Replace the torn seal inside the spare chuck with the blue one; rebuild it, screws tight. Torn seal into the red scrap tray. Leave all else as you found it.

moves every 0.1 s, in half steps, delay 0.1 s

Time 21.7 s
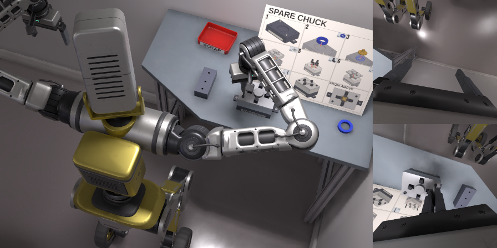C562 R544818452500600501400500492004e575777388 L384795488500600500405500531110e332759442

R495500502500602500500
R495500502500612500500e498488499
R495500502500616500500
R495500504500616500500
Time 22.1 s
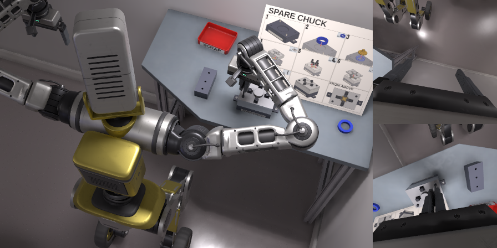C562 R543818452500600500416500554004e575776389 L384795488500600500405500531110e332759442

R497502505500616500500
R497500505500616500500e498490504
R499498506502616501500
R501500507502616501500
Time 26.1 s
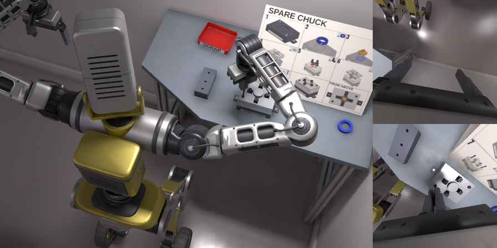C562 R543820455500600500583500556004e575773391 L383795488500600500405500531110e332759442

R497498494499384502500e502504496
R497498494500384500500
R499500493500384500500
R501500494500384500500
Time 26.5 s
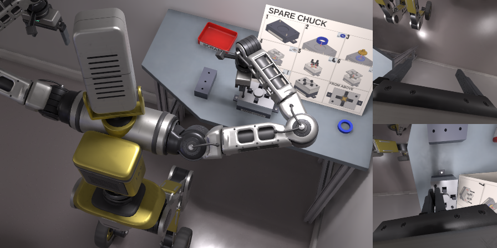C562 R542819453501600500508500600004e575775390 L384795488500600500405500531110e332759442

R503500495500384500500e499504497
R503500495498384499500
R505500496498384499500
R506500497500384500500
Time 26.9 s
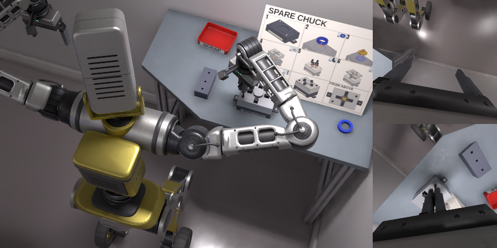C562 R542819452500600500427500569004e575777389 L383795488500600500405500531110e332759442

R506500497500384500500e500500491
R505500498500388500500
R504500500498410499500
R504498500498438499500
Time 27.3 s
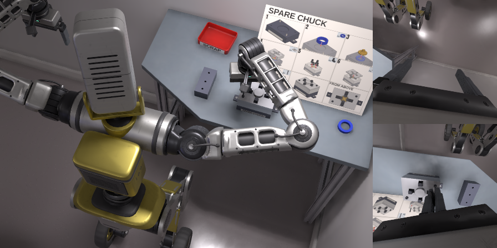C562 R544819452500600500400500491004e575778388 L384795488500600500405500531110e332759442

R502496501500476500500
R500494500500508500500
R498492499501516498500
R498492499
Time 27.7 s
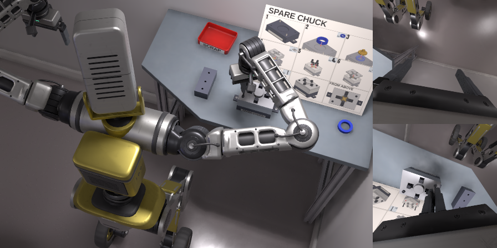C562 R544818452500600500402500479004e576778388 L383795488500600500405500531110e332759442

R500494500500502500500
hold
R500500500
hold
R500502500500504500500
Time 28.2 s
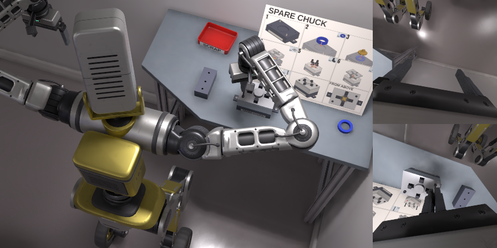C562 R544818452500600500402500480004e575778388 L383795488500600500405500531110e332759442

R500502500500520500500
R498502499500544500500
R496500500500576500500
R495500502500602500500e500494500
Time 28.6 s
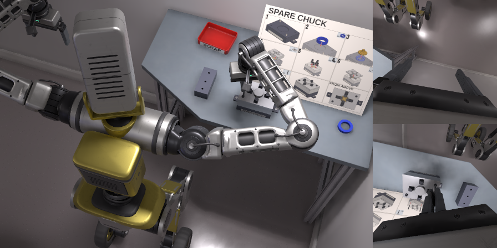C562 R544818452500600500400500497004e575778388 L383795488500600500405500531110e332759442

R495500502502612501500
R494500503502614501500e497490501
R495500504500616500500
R497498505500616500500
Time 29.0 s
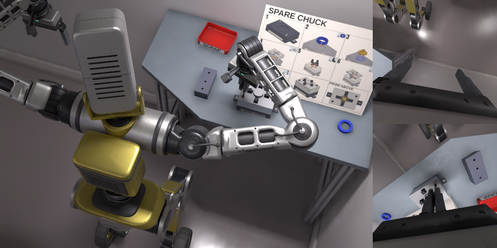C562 R543818452500600500430500572004e575776389 L384795488500600500405500531110e332759442

R499500506500616500500
R499500506500616500500e498488504
R501500507500616500500
R501500507502616501500
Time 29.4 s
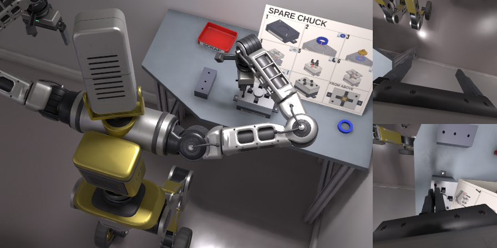C562 R542818454501600500523500597004e575774391 L383795488500600500405500531110e332759442

R503500506502616501500e497494501
R504498505500616500500
R505500503500616500500
R506502501500616500500e499496497
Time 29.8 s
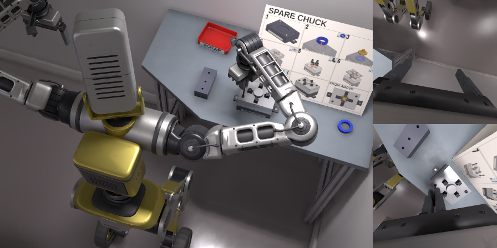C562 R543818455500600500590500544004e574773391 L383795488500600500405500531110e332759442

R507500499500616500500
R505498498500616500500
R505500498500616500500e498494495
R506500497498614499500
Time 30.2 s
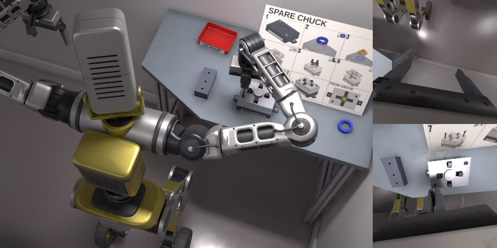C562 R544818455500600500590500457004e574772389 L383795488500600500405500531110e332759442

R505500496498614499500
R503500495500616500500
R501500494500616500500e498496490
R501500494500612500500
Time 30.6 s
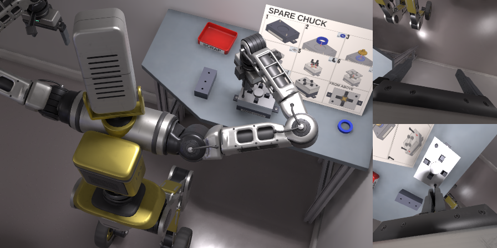C562 R545818454500600500524500403004e574772388 L384795488500600500405500531110e332759442

R500500496500588500500
R500502496500558500500
R501504498500528500500
R500506500
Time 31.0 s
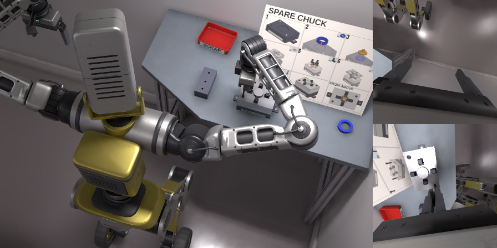C562 R545818453500600500469500405004e574772387 L384795488500600500405500531110e332759442

R500506500500496500500
R500506500500492500500
hold
hold
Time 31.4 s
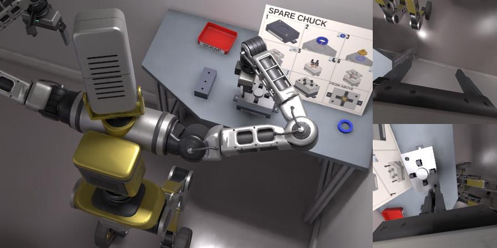C562 R545820453499600500469500405004e574773387 L383795488500600500405500531110e332759442

hold
R499500502500474500500
R501500503500446500500e498494504
R500498504500418500500
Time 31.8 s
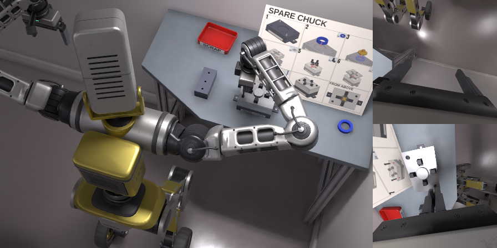C562 R545820453500600500477500403004e574773387 L383795488500600500405500531110e332759442

R499498506500396500500
R497498505500386500500
R497498505500384500500e499496506
R495498504500384500500
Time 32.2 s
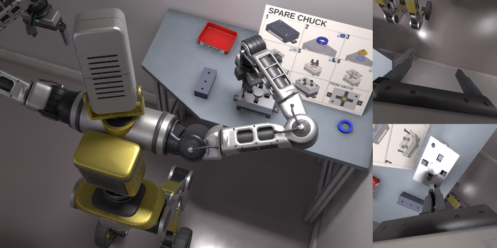C562 R545820454500600500548500413004e574773389 L384795488500600500405500531110e332759442

R494498503500384500500
R495500502500384500500
R493500501500384500500e501500503
R494500499500384500500
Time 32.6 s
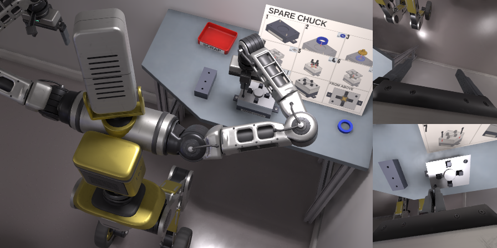C562 R544820455500600500599500483004e574773390 L384795488500600500405500531110e332759442

R495500497499386502500
R496500495499386502500e501504498
R496500495500384500500
R497500494500384500500
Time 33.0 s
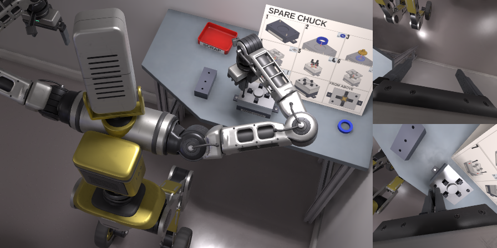C562 R542819454500600500568500573004e575774390 L383795488500600500405500531110e332759442

R497500494500384500500
R499500493500384500500e500502496
R501498494498384499500
R503498495498384499500
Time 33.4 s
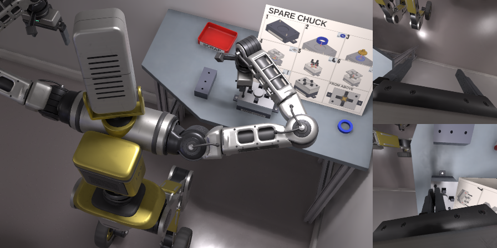C562 R542819453500600500486500599004e575775389 L383795488500600500405500531110e332759442

R504498493500384500500
R505498494500384500500
R506500497498384499500e500500496
R505500498498384499500
